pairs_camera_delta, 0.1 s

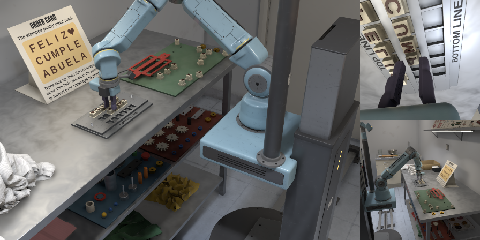R -234 -49 1622, 3 83 56, 84 28 -46, 23. Base. Camera 1739, -1 -84 -55

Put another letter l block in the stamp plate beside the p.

position x=+7 y=-19 z=+0 rotation rx=+0.0 ry=+2.9 rz=+1.9
